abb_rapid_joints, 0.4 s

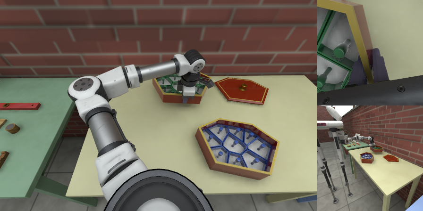R joints -39 91 88 109 93 90 24, 717 -126 79, 9 -1 -100, -99 6 -9, 10. Torso joints 622. Base. Head 0 50. Camera 248 0 589, 64 0 -76, 0 -100 0
MoveAbsJ [-39.5,90.8,87.7,109.4,93.2,89.6,23.7], vmax, fine, tool0;
g_MoveTo 10.4;
Set_torso [622.0];
Set_base [0.0,0.0,0.0];
Set_head [0.0,49.8];

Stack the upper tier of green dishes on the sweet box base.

MoveAbsJ [-38.9,93.8,83.4,113.5,91.2,92.4,19.4], vmax, fine, tool0;
g_MoveTo 0.0;
Set_torso [614.7];
Set_base [-0.1,-0.1,0.0];
